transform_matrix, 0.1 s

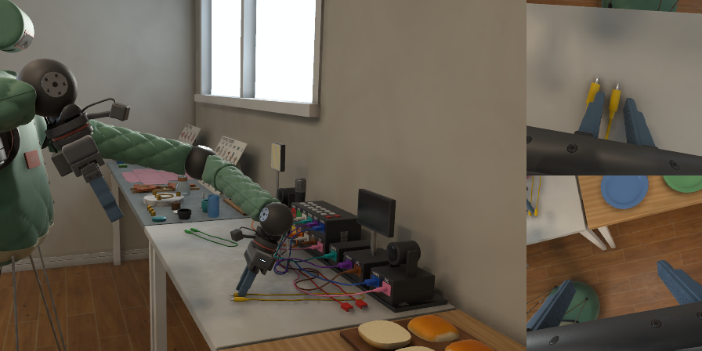R 395 -525 352, 41 8 -91, 20 -98 0, 110. L 672 -109 21, -42 0 -91, 1 100 -1, 27. Base. Camera 498 -1392 549, 17 97 -17, 99 -17 2
right matrix: 0.889 0.198 0.413 0.395 0.181 -0.980 0.082 -0.525 0.421 0.002 -0.907 0.352; gripper: 0.110
left matrix: -0.906 0.014 -0.424 0.672 0.016 1.000 0.000 -0.109 0.424 -0.006 -0.906 0.021; gripper: 0.027
base: 0.000 0.000 0.000

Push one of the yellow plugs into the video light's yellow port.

right matrix: 0.889 0.199 0.413 0.394 0.181 -0.980 0.082 -0.525 0.421 0.002 -0.907 0.352
left matrix: -0.906 0.015 -0.422 0.672 0.016 1.000 0.001 -0.109 0.422 -0.006 -0.906 0.016
